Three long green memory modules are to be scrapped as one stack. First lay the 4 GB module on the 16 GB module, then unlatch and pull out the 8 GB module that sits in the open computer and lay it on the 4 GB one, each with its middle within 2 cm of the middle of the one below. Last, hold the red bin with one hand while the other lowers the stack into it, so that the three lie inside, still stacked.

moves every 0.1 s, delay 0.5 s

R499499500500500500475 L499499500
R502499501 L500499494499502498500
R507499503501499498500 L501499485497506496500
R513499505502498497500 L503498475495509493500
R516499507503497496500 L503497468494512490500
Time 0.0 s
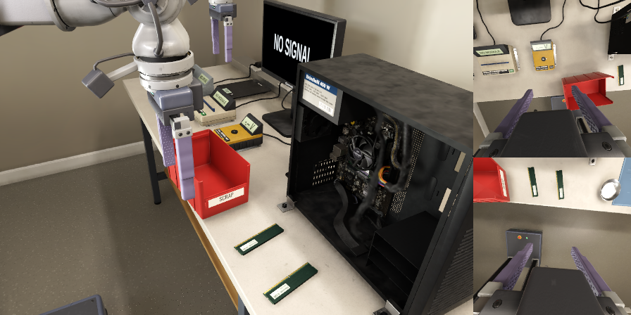C533 R478577354500600500542500409080e453514354 L489577507500600500542500409080e466514496

R518498507503497496500 L503495464493514489500
R519498507503497496500 L503494462493514488500
R519498507504497496500 L503492461493514487500
R519498507503497496500 L502491462494513487500
R518497507503498495500 L501490462494513487500
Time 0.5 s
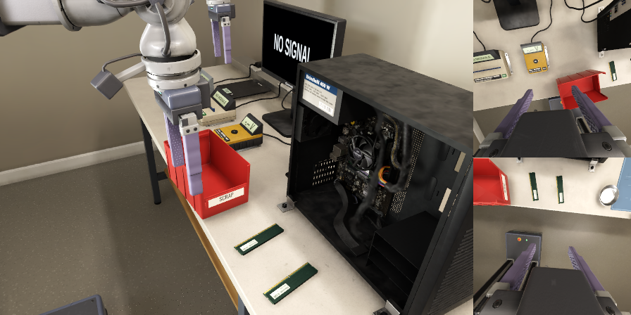C533 R484577357504600503545501411055e455514354 L490577496511599492528489405080e461514491

R519497508503498495500 L500488462494513486500
R518497508503497496500 L500486462495512486500
R519497508503497496500 L499485462495512485500
R519497507503498495500 L498483463495511485500
R519496507503498495500 L497481464495511484500
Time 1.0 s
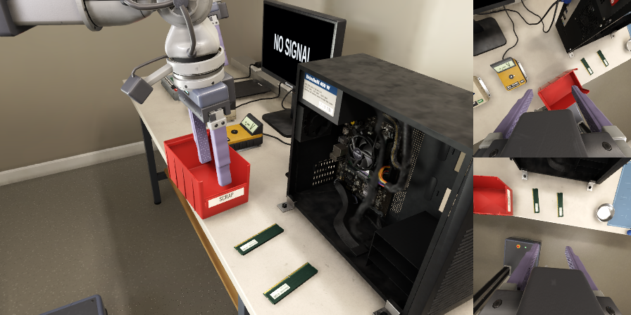C533 R494577360512599509549502413055e461514354 L491573475529593476499475403080e451514482

R518496507503497495500 L496479464496510484500
R519496507503498495500 L495478465496510483500
R518496507503498496500 L494477466497509483500
R519496507502498496500 L492475467497508483500
R519496507502498495500 L491474467497507482500
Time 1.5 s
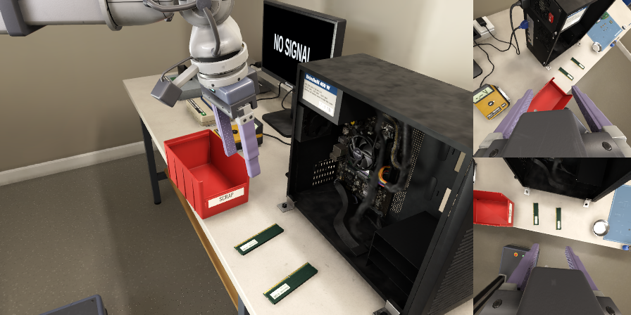C533 R503576364518597514553503415055e467514354 L491565458544581462475471408080e440514473

R519495507503498495500 L490472468497507482500
R518495507503498495500 L488470470497506481500
R518495506502498495500 L487469472497505481500
R519495507502498495500 L485468474498504481500
R519494507503498495500 L483467475498503480500
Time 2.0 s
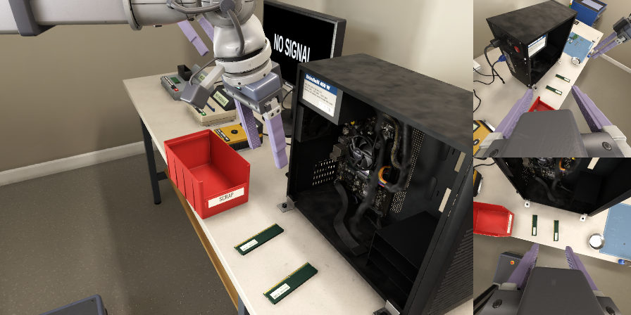C533 R514574367525595519557502418055e473514354 L488554440560563450452477415080e426514463

R516495506502498496500 L484470479498502483500
R512496504502499497500 L487476486499501487500
R508497503501500498500 L492484493499500492500
R503498501 L496492497
L499497499500500499500
